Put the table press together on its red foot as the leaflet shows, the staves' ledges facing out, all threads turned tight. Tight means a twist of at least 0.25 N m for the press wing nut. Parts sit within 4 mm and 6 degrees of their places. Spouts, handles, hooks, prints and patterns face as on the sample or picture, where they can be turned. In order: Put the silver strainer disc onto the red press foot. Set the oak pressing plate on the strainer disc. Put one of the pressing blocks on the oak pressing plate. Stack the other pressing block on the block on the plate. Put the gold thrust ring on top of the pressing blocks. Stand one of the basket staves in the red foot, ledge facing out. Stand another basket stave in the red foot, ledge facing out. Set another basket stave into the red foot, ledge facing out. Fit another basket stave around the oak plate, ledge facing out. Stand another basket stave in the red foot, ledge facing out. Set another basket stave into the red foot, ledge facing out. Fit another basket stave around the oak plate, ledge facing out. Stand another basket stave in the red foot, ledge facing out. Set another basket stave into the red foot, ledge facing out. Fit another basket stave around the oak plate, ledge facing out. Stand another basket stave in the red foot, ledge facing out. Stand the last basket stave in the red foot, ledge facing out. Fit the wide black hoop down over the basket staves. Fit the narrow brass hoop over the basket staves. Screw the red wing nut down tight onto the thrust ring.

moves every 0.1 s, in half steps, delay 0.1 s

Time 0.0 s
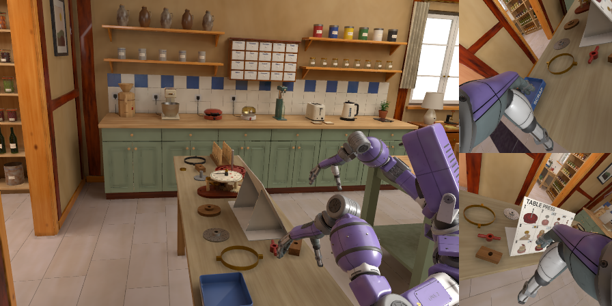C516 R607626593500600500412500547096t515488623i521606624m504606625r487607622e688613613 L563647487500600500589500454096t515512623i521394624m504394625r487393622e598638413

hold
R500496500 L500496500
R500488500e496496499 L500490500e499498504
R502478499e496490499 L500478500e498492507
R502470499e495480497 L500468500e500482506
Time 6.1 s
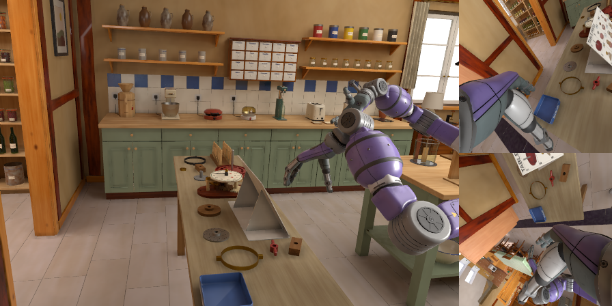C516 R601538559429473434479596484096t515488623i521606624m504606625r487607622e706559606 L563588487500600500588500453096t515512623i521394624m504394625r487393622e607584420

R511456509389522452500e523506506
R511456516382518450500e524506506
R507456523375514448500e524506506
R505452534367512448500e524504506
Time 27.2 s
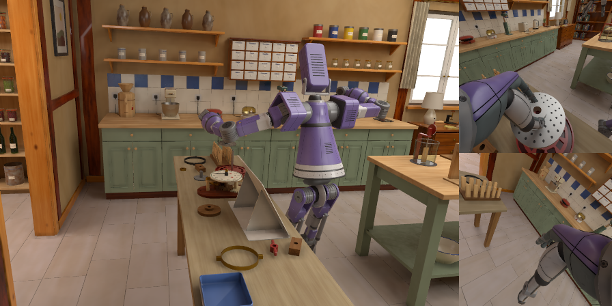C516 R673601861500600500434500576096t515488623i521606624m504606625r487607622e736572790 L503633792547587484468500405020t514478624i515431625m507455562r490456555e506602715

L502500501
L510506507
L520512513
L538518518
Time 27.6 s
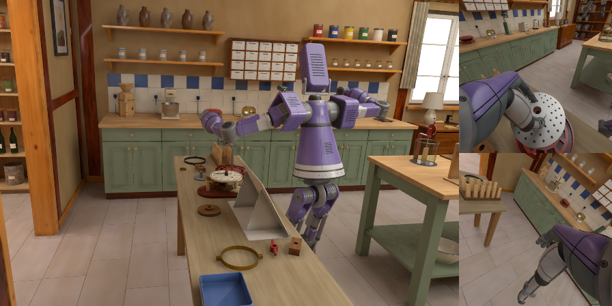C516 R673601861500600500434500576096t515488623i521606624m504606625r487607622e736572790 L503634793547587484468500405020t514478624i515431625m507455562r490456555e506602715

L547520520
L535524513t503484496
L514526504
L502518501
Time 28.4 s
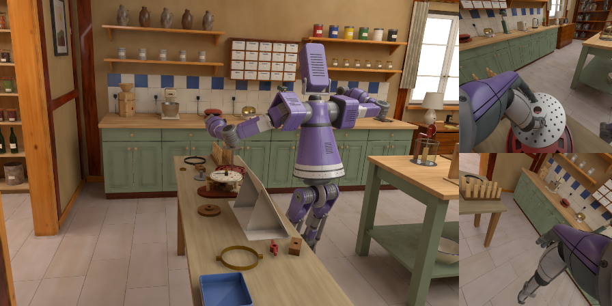C516 R673601861500600500434500576096t515488623i521606624m504606625r487607622e736572790 L511641796547587484468500405020t515478624i515431625m507455562r490456555e507606715

L500508500
L502518499502500501500
L502526499
L501532502
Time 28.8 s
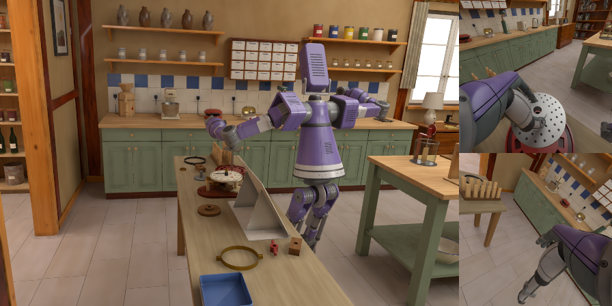C516 R673601861500600500434500576096t515488623i521606624m504606625r487607622e736572790 L512644796547587485468501405020t515478624i515431625m507455562r490456555e508607715

L500552500
L500572500
L500588500
L500596500
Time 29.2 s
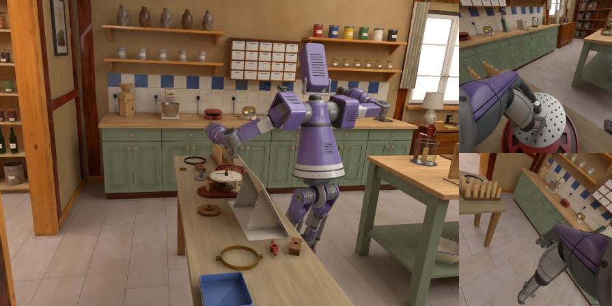C516 R673601861500600500434500576096t515488623i521606624m504606625r487607622e736572790 L512656796547587485468501405020t515478624i515431625m507455562r490456555e510611715

L500592500
L502584499
L500564500
L499540502
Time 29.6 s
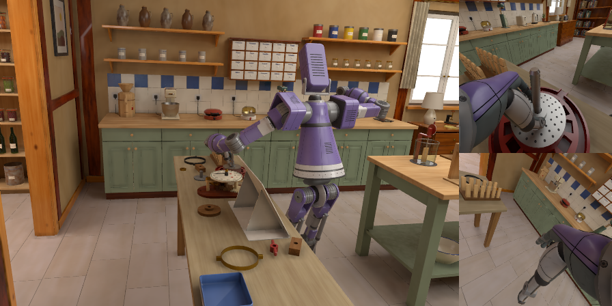C516 R673601861500600500434500576096t515488623i521606624m504606625r487607622e736572790 L512675796547587485468501405020t515478624i515431625m507455562r490456555e514618719

L498518501
L500504500
hold
hold
L500500500t500492499i501508499
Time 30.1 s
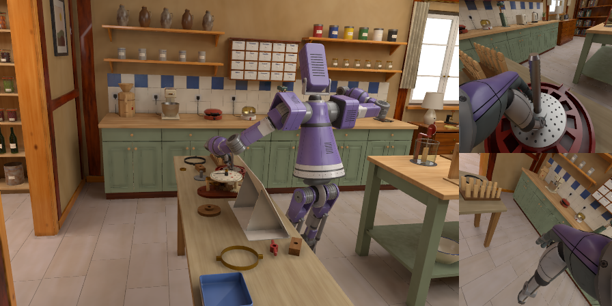C516 R673601861500600500435500576096t515488623i521606624m504606625r487607622e736572790 L512678796547587485468501405020t516478624i515431625m507455562r490456555e516620721

Lt499500500i500501500
Lt500501500i500499500
Lt500501500i500499500
Lt500502500i500498500
Lt500503500i500497500
Lt500508500i500491500m500501504r500502504
Lt500506500m500502507r500501505
Lm500502508r500501505
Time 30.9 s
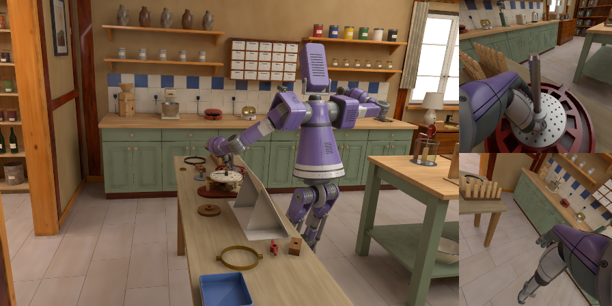C516 R673601861500600500434500576096t515488623i521606624m504606625r487607622e736572790 L512678796547587485468501405030t515484624i515423626m507456564r490458557e516620721

Lm500501507r500501506
Lm500499505
Lr500501504
L496492501r500501502
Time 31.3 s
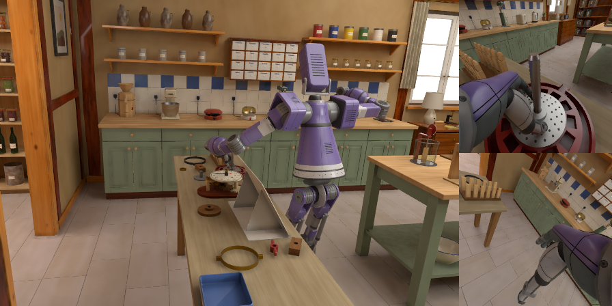C516 R673601861500600500434500576096t515488623i521606624m504606625r487607622e736572790 L512678796547587485468501405034t515487624i515420625m507457573r490459564e516620721

L487476504m500500501r500501502
L477460507
L471450508
L468438505501496502500e477468494
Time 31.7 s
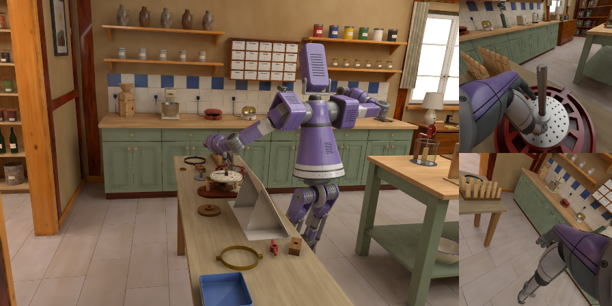C516 R673601861500600500434500576096t515488623i521606624m504606625r487607622e736572790 L508673797547587485468501405034t515487624i515420625m507456574r490460566e515618722

L463422496501488510500e472458466
L465408485502482516500
L471394477504476520500
L479394469502474522500
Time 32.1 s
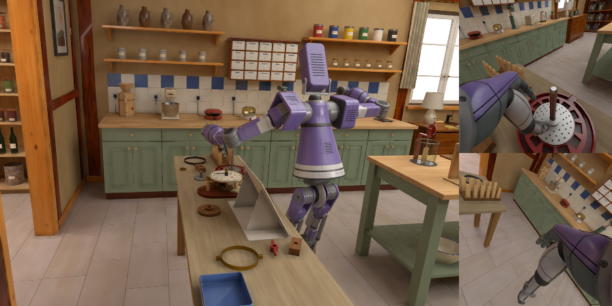C516 R673600861500600500434500576096t515488623i521606624m504606625r487607622e736572790 L501655796540591491478500403034t515487624i515420625m507456574r490460566e510610716

L484392465503474524500
L487390462503476524500
L490394457502476522500
L489396453500476523500
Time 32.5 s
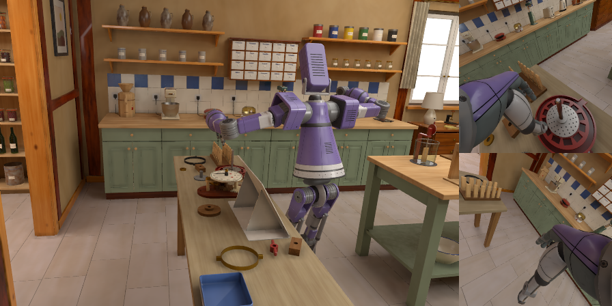C516 R673601861500600500434500576096t515488623i521606624m504606625r487607622e736572790 L497633789524597498496499400034t515487624i515420625m507456574r490460566e505594698

L490396451500478521500e515328435
L492398448498480521500e532322445
L489404445498482521500
L490420451499484517500
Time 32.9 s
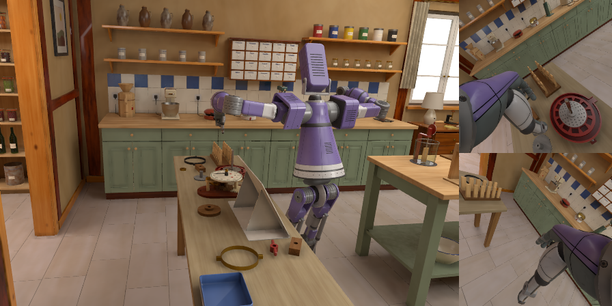C516 R673601861500600500434500576096t515488623i521606624m504606625r487607622e736572790 L494612779508600500512499401034t515487624i515420625m507456574r490460566e508561684

L491442461499488511500
L493466475498494507500
L497486490
hold
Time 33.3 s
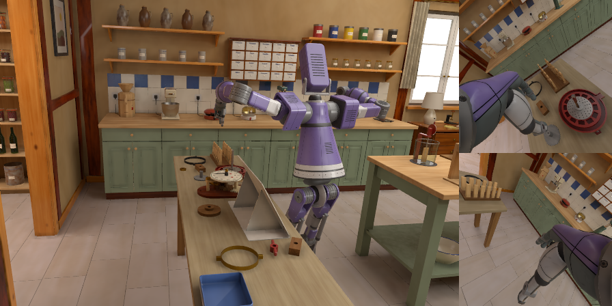C516 R673601861500600500434500576096t515488623i521606624m504606625r487607622e736572790 L493601772500600500519500402034t515487624i515420625m507456574r490460566e516546677

L500500500500500500500
hold
hold
B500500501
B500501505
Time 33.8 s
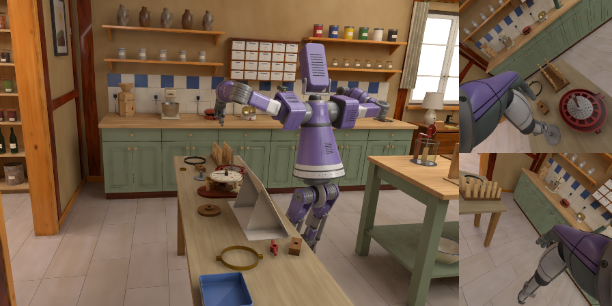C516 R673601861500600500434500576096t515488623i521606624m504606625r487607622e736572790 L493601772500600500519500402034t515487624i515420625m507456574r490460566e516545677

B500501511
B501502517
B501503522
B501504528
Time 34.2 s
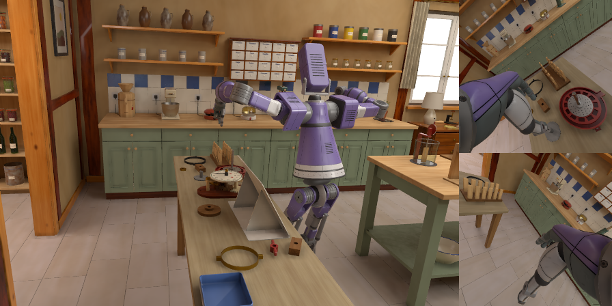C516 R669601862500600500432500574096t515488623i521606624m504606625r487607622e734572793 L491601768500600500522500402034t515487624i515420625m507456574r490460566e518545674

B501504533
B502504538
B502505544
B502506549
